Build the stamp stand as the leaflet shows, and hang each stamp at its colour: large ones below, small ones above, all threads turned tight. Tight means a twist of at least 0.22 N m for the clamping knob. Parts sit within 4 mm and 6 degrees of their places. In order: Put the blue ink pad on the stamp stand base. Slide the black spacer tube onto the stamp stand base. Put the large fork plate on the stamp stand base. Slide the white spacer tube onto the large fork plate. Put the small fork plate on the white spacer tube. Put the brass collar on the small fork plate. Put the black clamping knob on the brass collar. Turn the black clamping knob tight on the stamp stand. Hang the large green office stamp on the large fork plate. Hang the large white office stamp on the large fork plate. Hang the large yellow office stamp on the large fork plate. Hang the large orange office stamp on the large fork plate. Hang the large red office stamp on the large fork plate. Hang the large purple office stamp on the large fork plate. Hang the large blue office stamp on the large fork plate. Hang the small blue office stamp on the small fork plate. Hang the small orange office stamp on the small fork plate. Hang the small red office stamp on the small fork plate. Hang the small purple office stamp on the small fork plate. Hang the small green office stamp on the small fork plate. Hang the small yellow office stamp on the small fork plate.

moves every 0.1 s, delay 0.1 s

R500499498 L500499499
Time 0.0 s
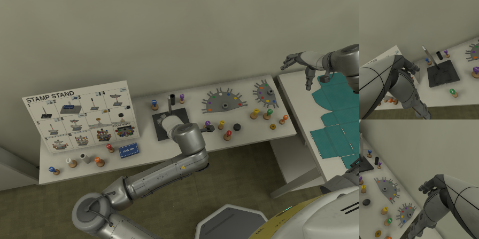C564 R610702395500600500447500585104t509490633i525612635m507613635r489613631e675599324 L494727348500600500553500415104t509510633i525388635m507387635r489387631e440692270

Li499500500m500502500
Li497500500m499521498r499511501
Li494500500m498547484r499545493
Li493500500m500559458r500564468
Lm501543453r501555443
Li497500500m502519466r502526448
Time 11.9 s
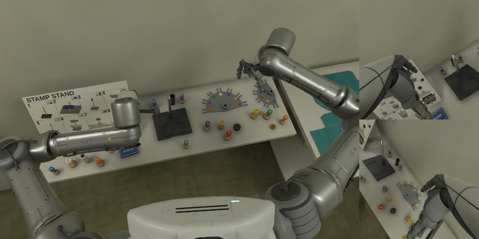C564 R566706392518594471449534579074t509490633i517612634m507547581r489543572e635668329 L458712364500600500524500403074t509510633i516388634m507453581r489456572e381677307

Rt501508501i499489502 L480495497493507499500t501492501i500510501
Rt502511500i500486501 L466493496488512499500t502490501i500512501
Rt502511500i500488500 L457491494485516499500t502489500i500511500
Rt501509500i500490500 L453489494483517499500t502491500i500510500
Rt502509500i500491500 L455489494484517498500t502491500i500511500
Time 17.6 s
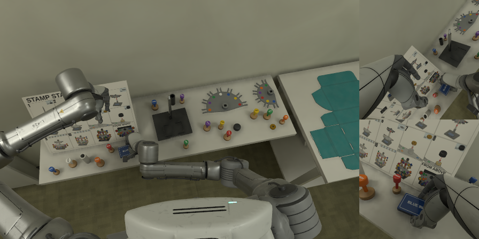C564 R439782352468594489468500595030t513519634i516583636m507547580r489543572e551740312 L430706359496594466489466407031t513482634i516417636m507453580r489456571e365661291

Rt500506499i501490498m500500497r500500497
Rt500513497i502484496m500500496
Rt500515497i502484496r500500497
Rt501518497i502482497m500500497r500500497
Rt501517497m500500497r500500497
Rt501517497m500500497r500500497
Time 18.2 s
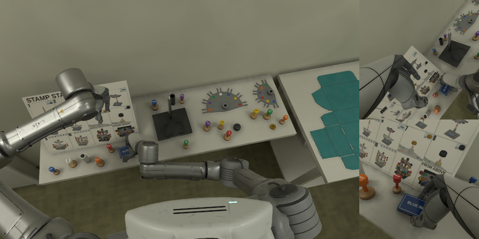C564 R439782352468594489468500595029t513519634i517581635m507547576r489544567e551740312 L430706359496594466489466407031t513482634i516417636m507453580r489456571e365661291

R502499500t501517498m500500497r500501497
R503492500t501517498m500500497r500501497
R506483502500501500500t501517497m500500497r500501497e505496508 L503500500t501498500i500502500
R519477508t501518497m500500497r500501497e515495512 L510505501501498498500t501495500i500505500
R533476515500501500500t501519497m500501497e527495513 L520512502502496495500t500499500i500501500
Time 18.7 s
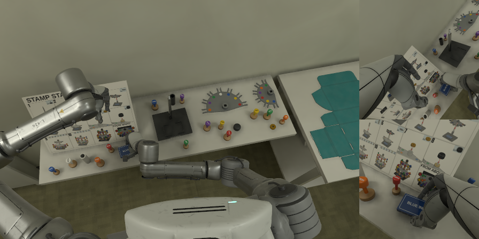C564 R441778352467594490469500595029t513518634i517581636m507547571r489545562e554739314 L430706360497594466489466407030t513482634i517418636m507453580r489456571e366662291

R544479520500502500500t501518497r500501498e537495512 L533521504503494492500t500494499i500506499m500500499r500500499
R549481522t501518497m500501498r500501499e541493511 L544528507505492489500t500499500i500502500m501500500r501500500
R552486523500502500500t501518497e543492509 L549534509506490487500m501500500r501500500
R553490524500502500500t501518497r500501500e544490507 L548536512507489485500t500493499i500507499m500500499r500500499
R553497525500502500500t501518497e544490504 L545538518507489485500t500499500i500501500m499500500r499500500
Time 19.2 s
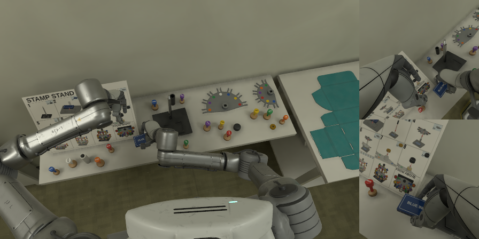C564 R464769363467594491472499596030t513519634i517581636m507548568r489546560e575736319 L450720364517595474496474404024t514478634i517422635m507453580r490456571e373679296

R552502524500502500500t501518497e543490501 L540539525508490485500i500498500
R550508522500502500500t501518497e539490499 L534540533508490485500r500500501
R544509520500502500500t501518497e533490498 L528539539509491485500
R533509515t501518497 L523539543509491486500
R522505510500501500500t501518497 L519539546510491486500
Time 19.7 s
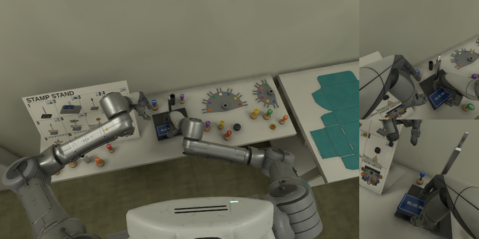C564 R488772375467594492475499597030t513519634i517581636m507548568r489547560e594731318 L469739381544589490507485401023t514477634i517421635m506453580r489456571e387703297

R511502504t501518497 L517538547510491486500
Rt501518497 L516538546510491487500
Rt501518497 L516537545509491488500e544530505
R500499499t501518497 L515534541508492488500
Rt501518497 L512526532507493491500
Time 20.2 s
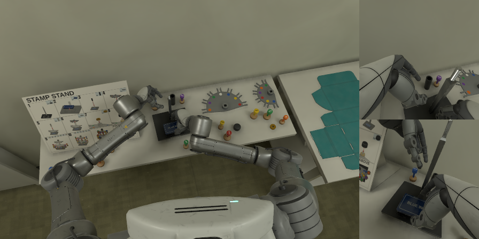C564 R492773377466594492475500597030t513519634i517581636m507548568r489547560e596731317 L479758405563577508518496402024t514477634i517421635m506453580r489456572e407718300

Rt501518497 L507518521506494494500
Rt501518497 L503509510
Rt501518497 L500503503502498499500
Rt501518497
Rt501518497
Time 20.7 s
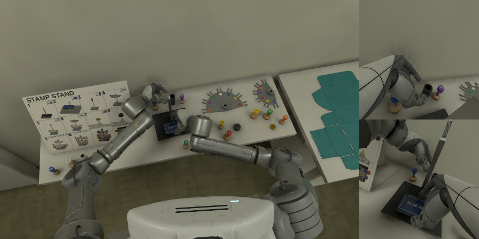C564 R492773377466594492475499597030t513519634i517581636m507548568r489547560e596731317 L482764414568571516523500403024t514477634i517421635m506453580r489456572e415722300

Rt501518497
Rt501518497
Rt501518497 L499498499
R499499499t501518497 L499497499
Rt501518497
Rt501518497
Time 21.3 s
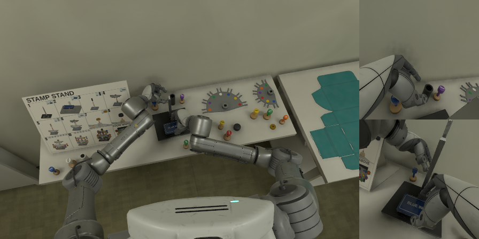C564 R492773377466594492475500597030t513519634i517581636m507548568r489547560e596731317 L482764414568571517524500403024t514477634i517421635m506453580r489456572e415722300

Rt501518497
Rt501518497
R500501500500501500500t502518497
R500505501500502500500t502518497
R500507501t502518497 L503502499
R500508500t502518497 L508506501
R500507500t502518497 L512510502500500499500
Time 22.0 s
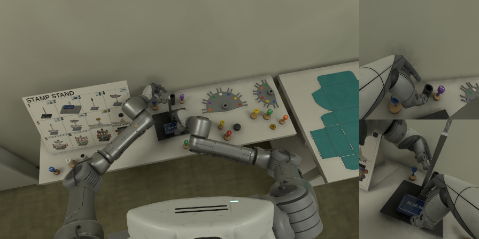C564 R492776378466594492477500597030t513519634i517581636m507548568r489547560e595732316 L483765414568571517524500403024t514477634i517421635m506453580r489456572e416723301

R500507499t502518497 L514512503
R500505499t502518497 L511510502
Rt502518497
Rt502517497
Rt502517497
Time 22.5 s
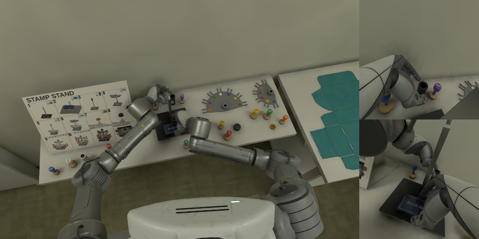C564 R492778378466594492477500597030t513519634i517581636m507548568r489547560e594733316 L487769415569571517524500403024t514477634i517421635m506453580r489456572e422724302

Rt502517497
R500499499t502517497
Rt502517497
Rt502517497
Rt502517497
R499500499t501510499i501489499 L501501499t500497500i499502500
R499501499t500502500i500498500 L505504500t501494500i499506500
R500502499t500499500i500501500 L507506500t502490500i500509500
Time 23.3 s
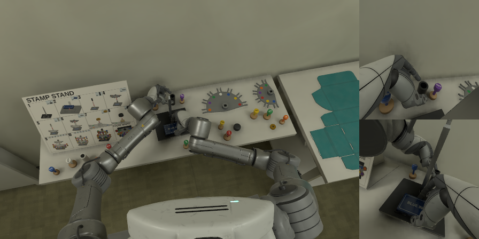C564 R492778378466594492477500597030t513519634i517582636m507548568r489547560e594733316 L487770415569571517524500403022t514476634i516422635m506453580r489456572e423724302

L504504500t502489500i501511500
Rt500499500 Lt502490500i501512500
Rt500498500i500500499 Lt500500499i500503499
Rt499494500i500503500 L500499499t500495498i501508497m500500498r500500498
Rt499492500i500506500m500499505r500498504 Lt501489496i502512495m500500496r500500497
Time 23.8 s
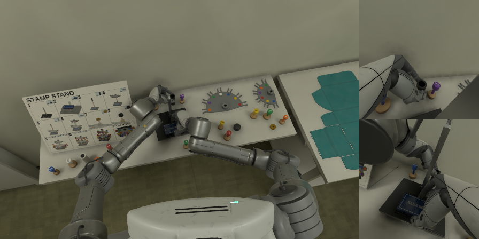C564 R492778378466594492477500597032t513518634i517584635m507548568r489547560e594733316 L489771416569571517524500403012t515469635i517429636m506453580r489456572e424725302

R503499499t499491500m500498508r500497507 L500495499t501486496r500500497
R510493501t499491501i500502500m500498508r500497507 L500485498t501485496i501512497m500500497r500500497
R517487503501502500500t499495501m500500507r500499506 L499471496501501500500t501486496m500500497r500500497
R524482505501505500500t500502500m500501505r500500504 L497457492501504500500t501490498i501509498m500500497r500500497
R529483507500511500500t501504500i500498500m500501504r500500504 L495447489500506500500t501490497i502510497m500500497r500500497
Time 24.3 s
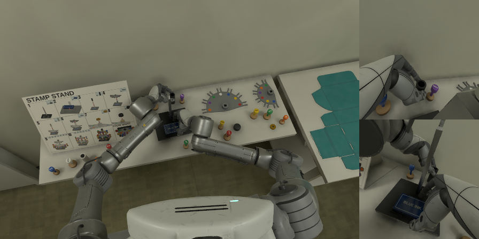C564 R498774380466594494480499598043t512509634i517589636m507547578r489544569e599731315 L489761415569571516522501403010t516468634i516430635m507453574r489456566e419723302

R534484510500520500500t501508500i499495500r500500502e509501490 L494440486500508500500t501488497i502512497m500500497r500499497e462470510
R537487512500526499500t502509500i500495500 L494437486500508500500t501487496i501513496m500500497r500499497e462465512
R539489513500529499500t502509500i500495500 L494437485500509500500t501487496i501513496m500500497r500499497e464463512
R538489514500530500500t499497500i500498500 L494437485500509500500t501487496m500499497e468462511
R539491514500531499500t499501499i500493499m500500499r500500499 L494436485500509500500t501487496r500499498e470459511
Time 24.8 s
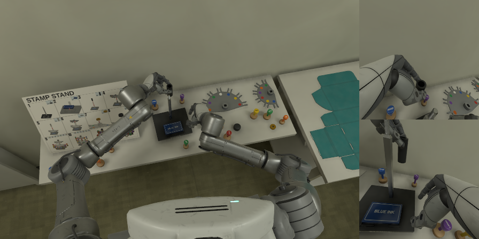C564 R515768386466594506518500598029t514520634i516583636m507547580r489544571e602734308 L486734408570571509511501401010t516468634i516430635m507453570r489455562e401708306

R539493514500531499500t500498500i500497500m500500501r500499500 L496439482500510500500t501487497m500499498e473460509
R539495514500531499500t501504500m500500501r500500501 L499450473500512500500t501487497r500499499e473465503
R538497514501531499500t500501500i500499500m500500501r500500501 L501466467500512500500t501487497e477475497
R538500514500531499500t500507499i500493499m500500498r500501499 L503486470500510499500t501486496e484487494
R538502514500531499500t500501500i500500499m500500499r500500499 L503500478500507499500t501486496r500499500
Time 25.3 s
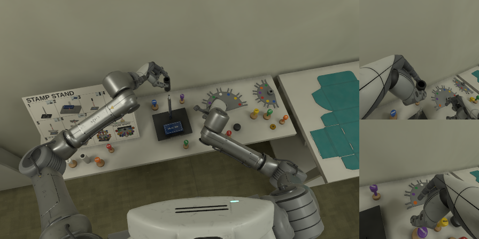C564 R535765394473594523565500576028t513519634i516580635m507547581r489543572e596738305 L485710396570571498494503400011t516468634i516431635m507452567r489454560e389694306

R539504515500531499500t500501500i500502500 L502504489t501486496
R537507514500530498500m500500501r500500501 L501501496t501488497i502511497
R533513513500530498500e479502511 Lt500493498i501507498
R526518510500527499500 Lt500495499i501505499m500500501
R516520506500519499500 Lt500495499m500500502r500501501
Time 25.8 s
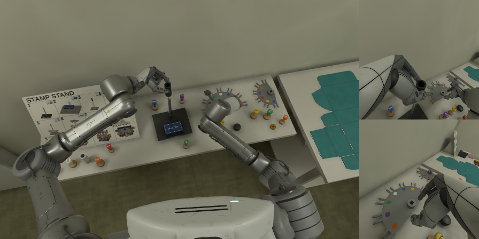C564 R554770402488594532594500533026t514521634i516580635m507547580r489544572e587740308 L486712392571571494490502401011t515468634i516430635m507452567r489453560e388695305

R507516502500511499500 Lt500494499
R501509499 Lt500494499m500500502r500501502
hold
hold
hold
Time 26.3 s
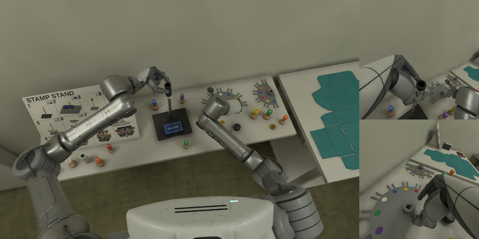C564 R558776403494594533598500520026t514521634i516580635m507547580r489544572e583740308 L486711392571571494490502401012t515469634i517430635m507452570r489454562e388695305

hold
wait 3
L501507499499500500500
L502514499
L501521499499500500500
L500524499
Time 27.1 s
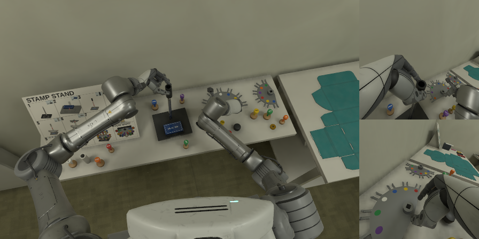C564 R558776403494594533598500520026t514521634i516580635m507547580r489544572e583740308 L487718392571570493489501401012t515469634i517430635m507452570r489454562e389697304

L499528499
L500532498
L500538498
L500544499
L500547499t501492498i501507498
